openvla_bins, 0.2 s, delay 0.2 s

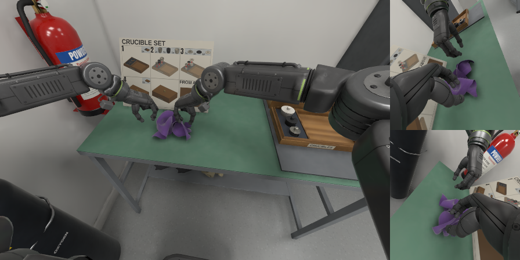R -35 -34 552, 0 70 72, -92 -28 28, 24, tips 13 21 105, 20 58 105, 5 58 106, -8 34 56, -18 33 50. L -171 -42 558, 0 69 72, -91 30 -29, 24, tips 12 -21 105, 20 -58 106, 5 -58 105, -9 -33 55, -18 -33 50. Base. Camera 475, 0 -70 -72

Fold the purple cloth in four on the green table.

128 134 134 128 110 111 69 128 128 128 128 128 128 128 128 128 128 128 128 128 128 128 130 139 137 128 128 128 77 128 128 128 128 128 128 128 128 128 128 128 128 128 128 128 128 128 128
